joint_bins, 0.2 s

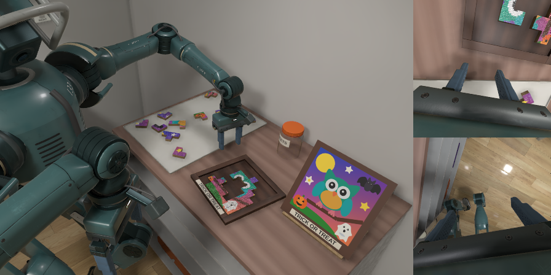R joints 116 58 -94 122 -68 98 -115, 354 -219 250, 0 0 -100, 0 -100 0, 110. L joints 98 62 -112 96 -87 71 -18, 473 339 58, 4 -5 -100, -78 -62 0, 55. Torso joints 296. Base. Camera 566 -532 756, -15 78 -61, 98 20 1

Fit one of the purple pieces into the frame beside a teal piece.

128 128 128 128 128 128 128 255 129 158 131 132 127 128 101 127 128 128 128 128
